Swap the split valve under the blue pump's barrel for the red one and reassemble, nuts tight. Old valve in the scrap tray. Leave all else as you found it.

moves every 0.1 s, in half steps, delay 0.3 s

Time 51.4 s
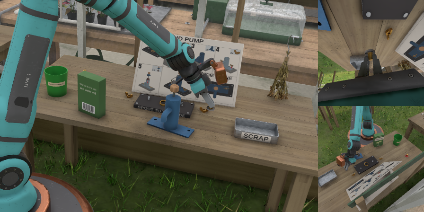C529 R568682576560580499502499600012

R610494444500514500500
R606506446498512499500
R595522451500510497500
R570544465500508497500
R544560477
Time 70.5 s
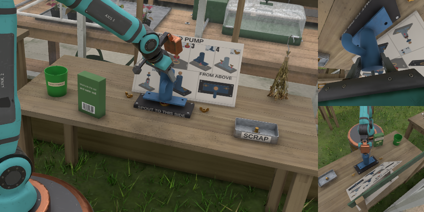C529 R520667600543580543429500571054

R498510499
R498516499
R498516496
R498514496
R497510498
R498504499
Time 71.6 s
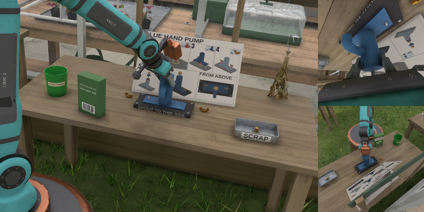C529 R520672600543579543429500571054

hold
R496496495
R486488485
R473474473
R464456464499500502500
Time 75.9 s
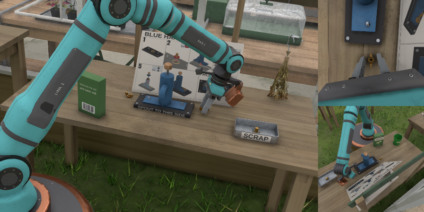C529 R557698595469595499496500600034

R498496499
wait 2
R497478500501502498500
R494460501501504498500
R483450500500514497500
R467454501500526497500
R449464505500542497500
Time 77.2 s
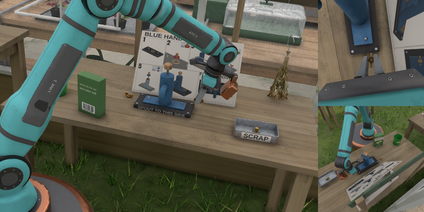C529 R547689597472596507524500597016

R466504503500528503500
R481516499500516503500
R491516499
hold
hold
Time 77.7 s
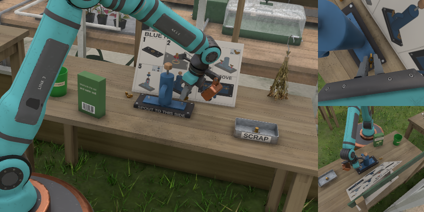C529 R536688598475595517556500583016

hold
R498502499
R500506500
R500510500
R498508499
hold
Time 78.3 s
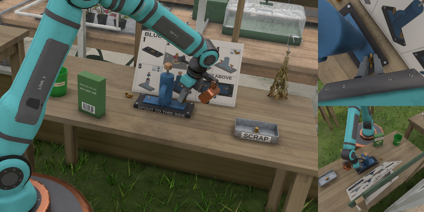C529 R535690598474595518558500582016

hold
R500500500501500498512
hold
hold
R498496499
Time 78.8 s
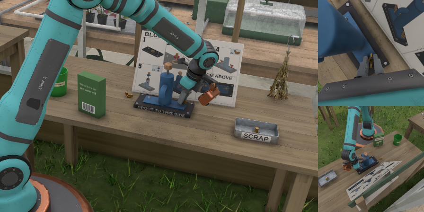C529 R535692598474595518558500582016

hold
R498486499
R498478499
R498468499
R498466499
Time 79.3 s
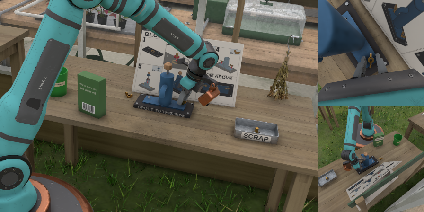C529 R535692598475595518558500582028

R498474499
hold
hold
hold
R493498490498500499472
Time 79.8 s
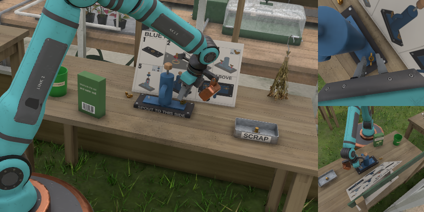C529 R535686598475595518558499582028

R487500481497502500500
R480500473491502509500
R479502475485500517500
R485510484488500516500
R489514495
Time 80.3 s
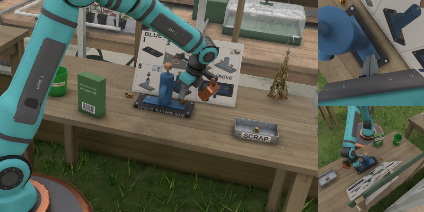C529 R533687596474595517558502581000

R491514506504500505500
R491510513508500503500
R493506520512500504500
R496500526514500501500
R503498530517500497500
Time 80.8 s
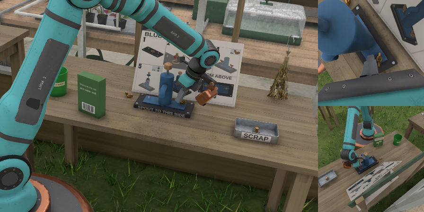C529 R531690595466593514558509581000

R512496531517502493500
R526496529516502485500
R538496523514502478500
R546496504504500474500
R546494484493500475500
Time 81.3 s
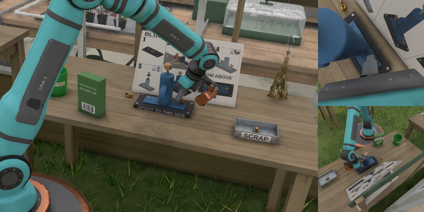C529 R532690601469592525558498581000

R536494467482502480500
R520496455477502488500
R496496450476502500500
R477498454477500511500
R459498468483500520500
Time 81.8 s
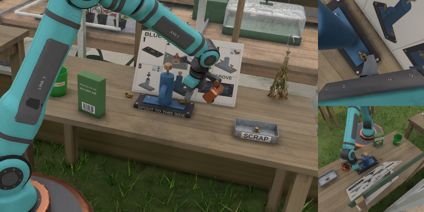C529 R541690598484597519558493581000

R451500486491500526500
R451500509504502525500
R458500527515502521500
R475498541523500512500
R492498549526500504500
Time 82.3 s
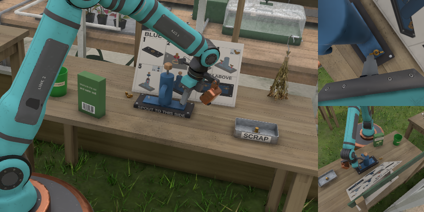C529 R534690593471595510558510581000

R515498543523500492500
R534496535519502481500
R544496517510502475500
R548494495500502473500
R542494473488500476500
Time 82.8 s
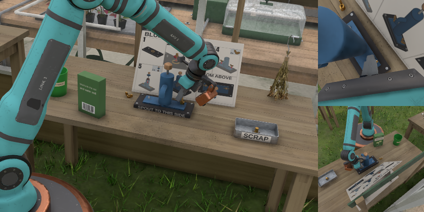C529 R533691602471592525558496581000

R529494460480500483500
R506496450475502497500
R486496451474502506500
R467498461479502515500
R455500477488500523500
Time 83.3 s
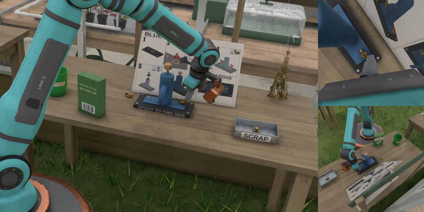C529 R541690597484597517558495581000

R450500498500500527500
R454500519510500524500
R466498537520502517500
R483498547524502508500
R506498546525500496500
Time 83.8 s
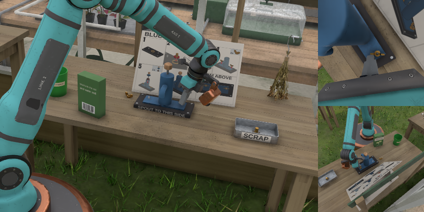C529 R533691593469595511558510581000

R525498540522500486500
R540496527514500478500
R548496505504502474500
R546494481493502475500
R536494464485502479500
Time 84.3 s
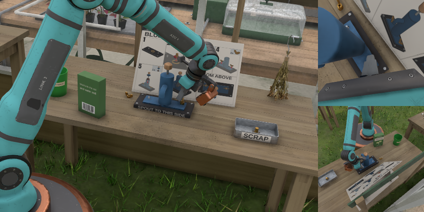C529 R534691603472592526558494581000

R517494453477502491500
R496496450474502501500
R475498457477500511500
R459500468483500520500
R451500489494500525500
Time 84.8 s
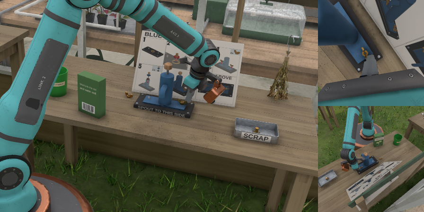C529 R541690596484597515558497581000

R451500509504502525500
R460500531516502519500
R474498543523500512500
R496498546526500502500
R515496543525500493500
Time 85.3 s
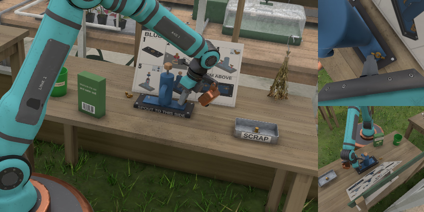C529 R532691594468594512558509581000

R527496534518502486500
R528496523512502484500
R520496510507500487500
R509496501
hold
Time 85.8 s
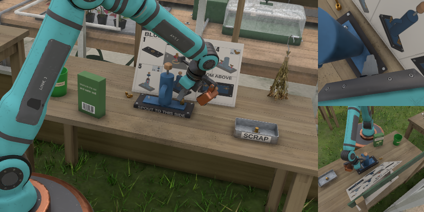C529 R534691603472592527558494581000

hold
R506498495498502496500
R514498491497502490500
R519498487495502489500
R518498486493500490500
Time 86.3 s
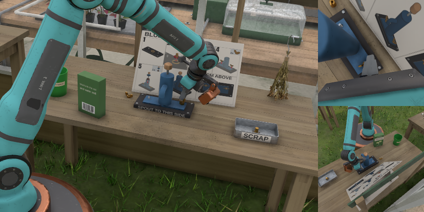C529 R536691603475593528558491581000

R511498488
hold
hold
R505496494498500496500
R509496487495500494500
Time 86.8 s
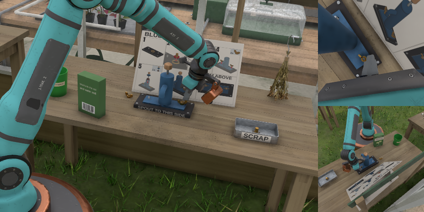C529 R539691601481595525558491581000

R510496483492500494500
R508496479491500496500
R503496482
hold
hold
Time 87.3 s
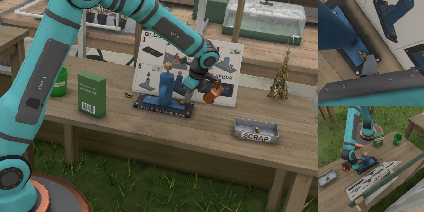C529 R541691600484596521558492581000

hold
R497496483493500500500
R498494476487500501500
R498494476
hold
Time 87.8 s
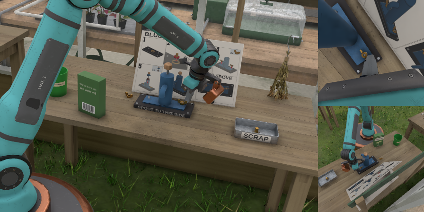C529 R541691599484597520558493581000

hold
hold
R499496494
R498496503
R498492503
R497484500
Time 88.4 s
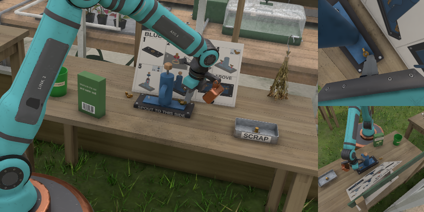C529 R540691598484597517558495581000

R497472498
R497460498
R496452499498496499500
R493450503500492497500
R487456511499478494500
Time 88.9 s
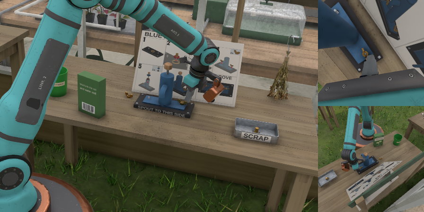C529 R541689598484597516558496581000

R481464519500464490500
R476472527499448487500
R472474532499440484500
R471474533499436484500
R470474535499434484500
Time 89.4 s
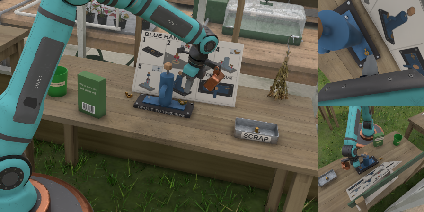C529 R538679601486598513544495590000

R468476534498434486500
R469476532496432485500
R468476531495432486500
R467476528495434486500
R467478525494434488500
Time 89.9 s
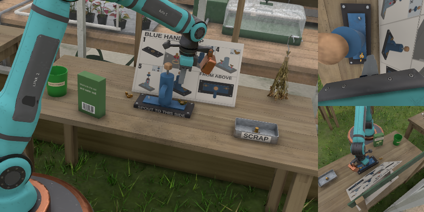C529 R532674609493600506493494600000

R466480523494434488500
R466482520493434490500
R464482519491434489500
R464484516490434490500
R461484513490434490500
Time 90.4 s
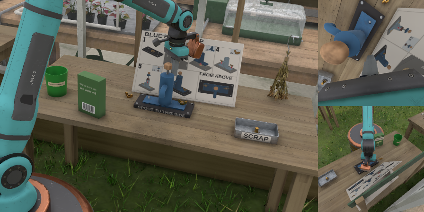C529 R525670615503600499442502581000

R461486509487434491500
R459488505487434491500
R457494501486434492500
R454498499485434494500
R451502499483434493500
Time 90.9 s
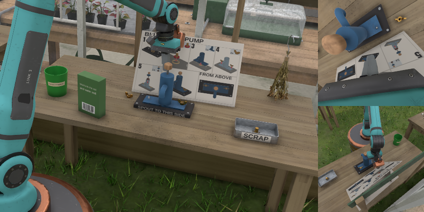C529 R516667619513599494409514540000

R448510500480436493500
R447518498480436493500
R444522496479436495500
R441526496479436495500
R440530498479436495500
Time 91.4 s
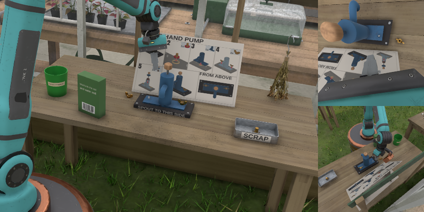C529 R506668619523597490403521486000

R438536497478436496500
R436538496478436496500
R434542496475438497500
R432544495475438497500
R434546496475440497500
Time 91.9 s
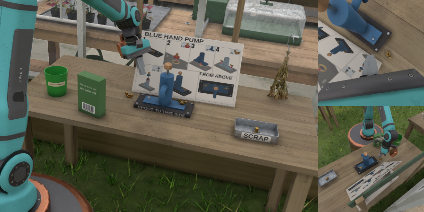C529 R492676618533594488425518437000

R439542495476446495500
R452534498481458496500
R465524497487470498500
R481512499493484500500
R491502499
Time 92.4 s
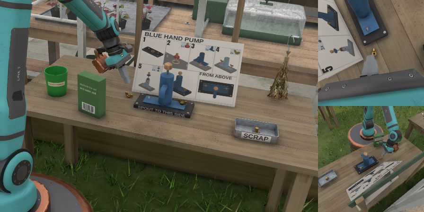C529 R478686618542590487463504407000

hold
hold
hold
hold
hold
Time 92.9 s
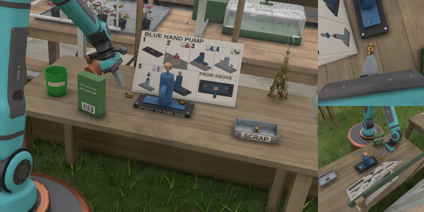C529 R474689618544589487473500404000

R515506493500500500533
R531516488
R542530486
R542538486
R529538491
R514530495
R501516498
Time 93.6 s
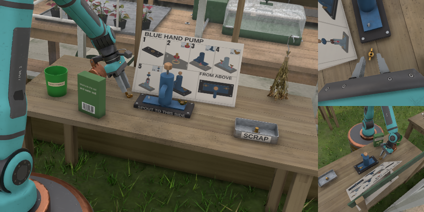C529 R481694616544589487473500404033

hold
hold
hold
R500498500502500501467
hold
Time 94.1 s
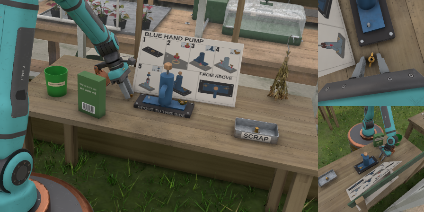C529 R483698615544589487473500404033

hold
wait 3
R500480497
R504464495
R521450488
R541448481
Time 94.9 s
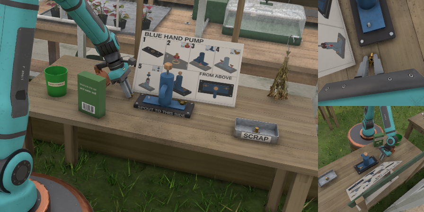C529 R483698615543589488473500404015

R565458468
R580468462
R580480462
R567488469
R542502479
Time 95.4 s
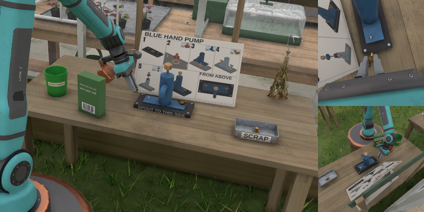C529 R492689611543590488473500404015

R521514488
R506514495
hold
hold
hold
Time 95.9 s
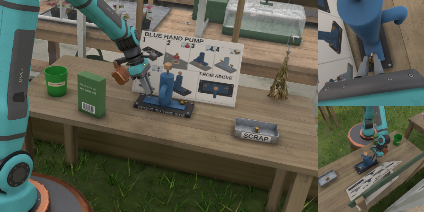C529 R503689606543589488473500404015

R498502499
R498508499
R498510499
R498508499
hold
hold
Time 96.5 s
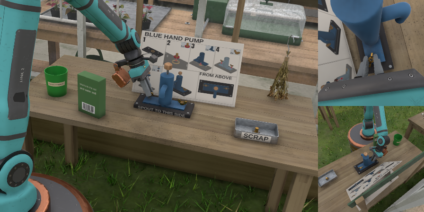C529 R504691606543589488473500404015

R498498499500500500512
hold
hold
hold
R498496499
